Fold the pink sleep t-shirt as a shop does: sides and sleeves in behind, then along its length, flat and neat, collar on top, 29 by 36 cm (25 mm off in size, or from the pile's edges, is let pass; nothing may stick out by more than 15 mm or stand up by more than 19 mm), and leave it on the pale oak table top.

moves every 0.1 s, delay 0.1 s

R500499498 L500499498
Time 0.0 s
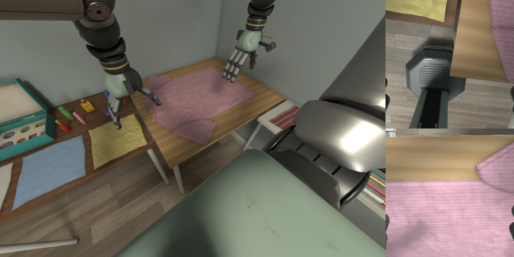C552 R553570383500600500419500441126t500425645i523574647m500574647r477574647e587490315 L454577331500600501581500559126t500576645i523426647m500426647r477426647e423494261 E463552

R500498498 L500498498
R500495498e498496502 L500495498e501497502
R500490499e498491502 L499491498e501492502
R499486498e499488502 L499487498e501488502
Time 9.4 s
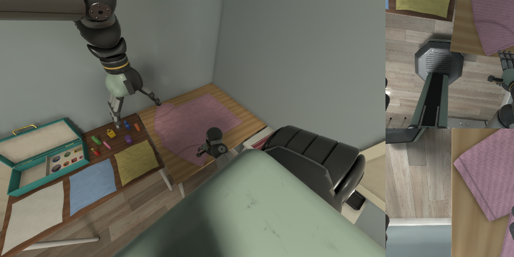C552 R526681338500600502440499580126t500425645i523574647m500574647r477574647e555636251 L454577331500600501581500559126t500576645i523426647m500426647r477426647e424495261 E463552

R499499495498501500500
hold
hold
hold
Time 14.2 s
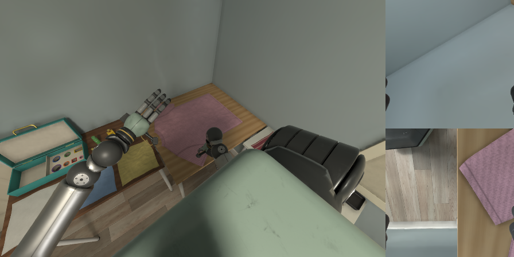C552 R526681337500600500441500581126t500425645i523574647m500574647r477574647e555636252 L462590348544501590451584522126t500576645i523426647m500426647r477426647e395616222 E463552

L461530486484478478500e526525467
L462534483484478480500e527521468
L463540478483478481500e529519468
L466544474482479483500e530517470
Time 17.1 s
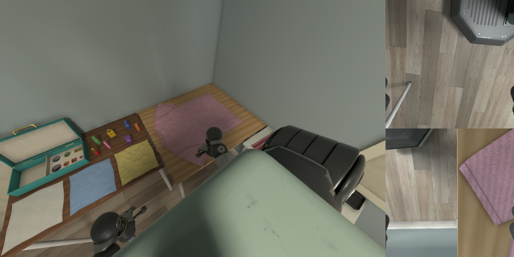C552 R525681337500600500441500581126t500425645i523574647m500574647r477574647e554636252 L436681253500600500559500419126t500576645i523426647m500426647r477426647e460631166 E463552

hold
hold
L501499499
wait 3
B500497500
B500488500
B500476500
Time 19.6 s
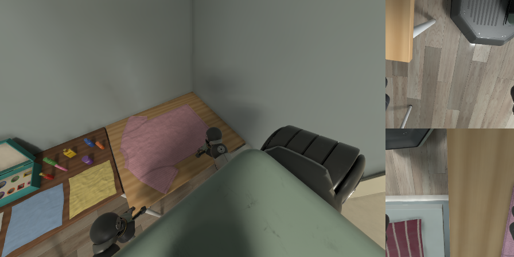C552 R525681337500600500441500581126t500425645i523574647m500574647r477574647e553636252 L435681252500600500559500419126t500576645i523426647m500426647r477426647e459631166 E463552

B525471496
B532463495
B538457493
B541454493
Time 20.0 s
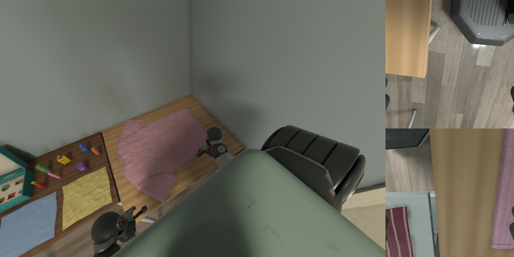C552 R526681338500600500441500581126t500425645i523574647m500574647r477574647e555636257 L436681254500600500559500419126t500576645i523426647m500426647r477426647e460631171 E463552

B541453493
B540454493
B537458493
B533463494
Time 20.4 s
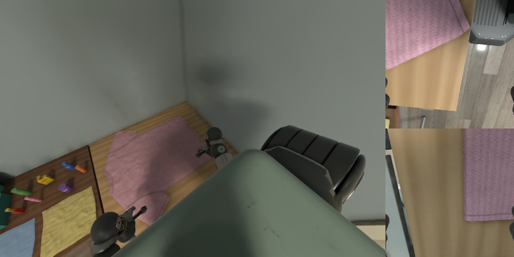C552 R525681337500600500441501581126t500425645i523574647m500574647r477574647e555636254 L436681252500600499559499419126t500576645i523426647m500426647r477426647e460631168 E463552

B527469495
B519478497
B511488498
hold
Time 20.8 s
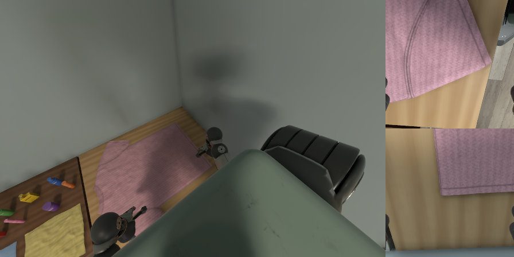C552 R525681336500600499441501581126t500425645i523574647m500574647r477574647e554636250 L436681252500600499559499419126t500576645i523426647m500426647r477426647e459631164 E463552

hold
hold
hold
hold
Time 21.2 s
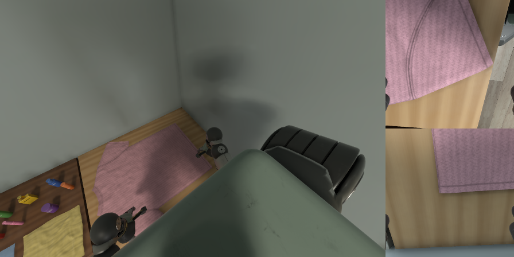C552 R526680338500600500441500581126t500425645i523574647m500574647r477574647e555636253 L436681253500600500559500419126t500576645i523426647m500426647r477426647e460631167 E463552

hold
hold
hold
hold
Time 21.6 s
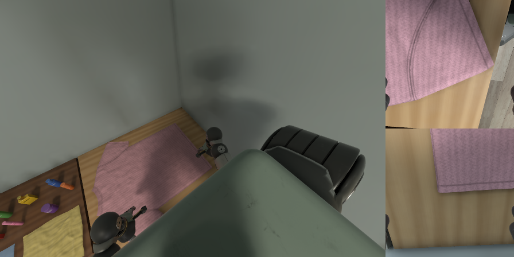C552 R525681337500600500441500581126t500425645i523574647m500574647r477574647e554636252 L436681253500600499559500419126t500576645i523426647m500426647r477426647e459631166 E463552

E506502
E527511
E558525
E587538
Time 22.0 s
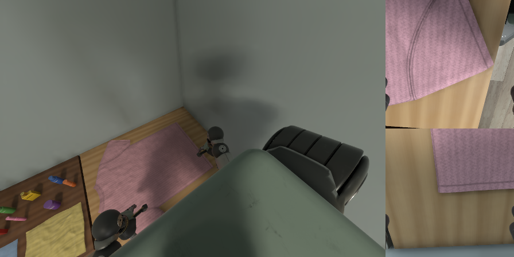C553 R529680337500600500444500583126t500425645i523574647m500574647r477574647e555636251 L436681255500600500557500418126t500576645i523426647m500426647r477426647e457631168 E465553

E603545
E598542
E573531
hold
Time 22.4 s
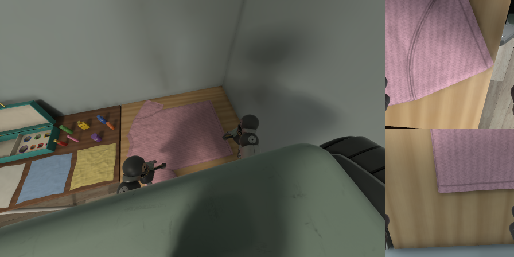C563 R567678320500600500480500598126t500425645i523574647m500574647r477574647e558633231 L450678281500600500520500402126t500576645i523426647m500426647r477426647e436628192 E488563

hold
hold
hold
hold
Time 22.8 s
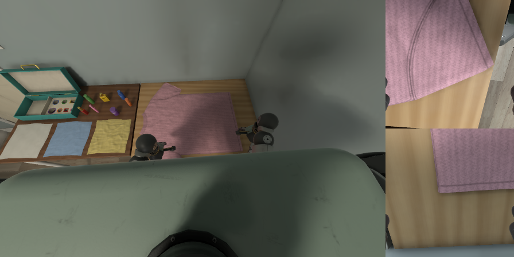C566 R578677311500600500494500600126t500425645i523574647m500574647r477574647e557632224 L457677288500600500506500400126t500576645i523426647m500426647r477426647e430627202 E496566

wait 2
R500501499t500503500i500497500m500497500r500497500 L500501498t500496500i500504500m500504500r500504500
R500503499t500507500i500493500m500493500r500493500 L500503497t500493500i500507500m500507500r500507500
R500503499t500510500i500490500m500490500r500490500 L500504497t500490500i500510500m500510500r500510500
R500503499t500511500i500490500m500490500r500490500 L499503496t500489500i500510500m500510500r500510500
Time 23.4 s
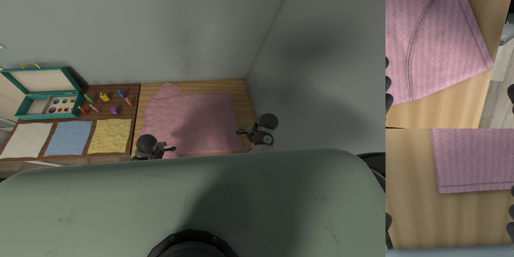C566 R578678311500600500494500600122t500429645i523569647m500569647r477569647e556632224 L457678288500600500506500400122t500571645i523432647m500432647r477432647e430627202 E496566

R500504499t500509500i500490500m500490500r500490500 L499504496t500490500i500510500m500510500r500510500
R500505498t500507500i500489500m500489500r500489500 L500505496t500492500i500511500m500511500r500511500
R500505499t500506500i500489500m500489500r500489500 L500505496t500494500i500511500m500511500r500511500
R500505499t500506499i500489499m500489499r500489499 L499505495t500494500i500511500m500511500r500511500
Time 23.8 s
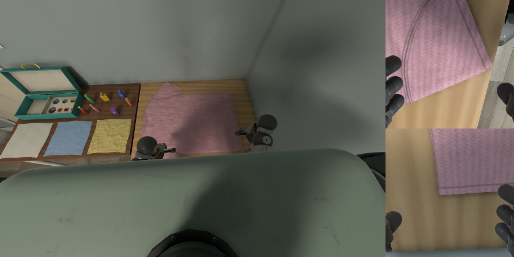C566 R578680311500600500494500600096t500440646i523554647m500554647r477554647e556632223 L457680286500600500506500400096t500559646i523446647m500446647r477446647e429626200 E496566

R500506499t500507499i500489499m500489499r500489499 L499506495t500494500i500511500m500511500r500511500
R500506499t500507499i500489500m500489500r500489500 L499506495t500493499i500511500m500511500r500511500
R500506499t500508499i500489500m500489500r500489500 L499506495t500492499i500511500m500511500r500511500
R500507499t500509499i500488500m500488500r500488500 L499507495t500491500i500512500m500512500r500512500
